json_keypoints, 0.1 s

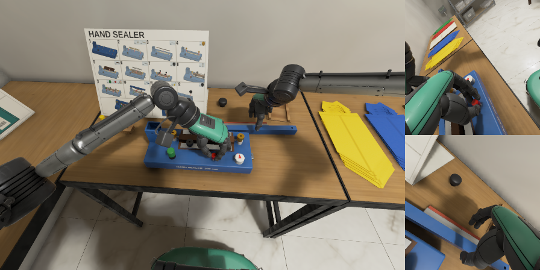R 573 -142 50, -14 -1 -99, 99 5 -14, 55, tips 15 12 124, 24 82 125, 7 82 125, -10 40 66, -22 40 59. L 410 -1 74, -5 -5 -100, 0 100 -5, 7, tips 15 -35 124, 24 -55 126, 6 -58 125, -10 -43 56, -22 -42 51. Base. Head 4 43. Camera 152 6 494, 61 6 -79, 8 -100 -1
{"right": {"points": [589.1, -140.9, 168.5, 535.3, -143.5, 54.9, 609.7, -139.7, 44.5], "thumb": [14.7, 11.8, 124.3], "index": [23.7, 81.8, 125.4], "middle": [6.6, 82.4, 125.0], "ring": [-9.8, 40.1, 66.0], "little": [-21.6, 39.5, 59.4]}, "left": {"points": [415.8, 5.3, 193.2, 410.0, 12.6, 72.8, 410.0, -14.3, 74.2], "thumb": [14.6, -34.6, 124.0], "index": [24.4, -55.4, 125.8], "middle": [6.1, -57.6, 124.9], "ring": [-10.0, -43.0, 55.7], "little": [-21.9, -41.7, 51.1]}, "base": [0.0, 0.0, 0.000], "head": [0.077, 0.746]}

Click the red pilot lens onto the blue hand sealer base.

{"right": {"points": [589.1, -140.8, 168.6, 535.1, -143.4, 55.0, 610.0, -139.5, 44.5], "thumb": [14.9, 11.5, 124.4], "index": [23.7, 82.0, 125.4], "middle": [6.6, 82.5, 125.0], "ring": [-9.9, 40.1, 66.1], "little": [-21.3, 39.6, 59.5]}, "left": {"points": [417.1, 7.8, 188.7, 410.0, 9.9, 68.5, 410.0, -10.1, 69.8], "thumb": [16.0, -47.6, 119.9], "index": [22.4, -47.7, 122.9], "middle": [5.9, -51.7, 122.1], "ring": [-10.2, -43.3, 55.4], "little": [-21.3, -40.9, 51.4]}}
